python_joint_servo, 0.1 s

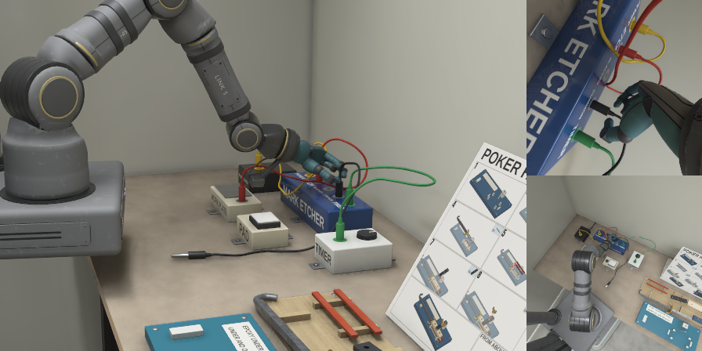R joints -34 49 -4 103 32 -42 -85, 591 201 94, 74 -49 -47, 55 84 0, 14, tips 13 20 91, 14 58 92, 6 37 57. Torso joints 586. Base. Camera 222 -1377 558, 13 95 -27, 99 -13 1
arm.servo_j([-0.596, 0.857, -0.073, 1.805, 0.565, -0.736, -1.479])
arm.gripper.move(0.014)
arm.move_thumb(0.013, 0.020, 0.091)
arm.move_index(0.014, 0.058, 0.092)
arm.move_middle(0.006, 0.037, 0.057)
torso.move(0.586)
base.move(0.000, 0.000, 0.000)

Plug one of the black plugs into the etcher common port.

arm.servo_j([-0.613, 0.760, -0.076, 1.878, 0.593, -0.709, -1.501])
arm.gripper.move(0.029)
arm.move_thumb(0.013, 0.011, 0.090)
arm.move_index(0.013, 0.068, 0.091)
arm.move_middle(0.005, 0.037, 0.062)
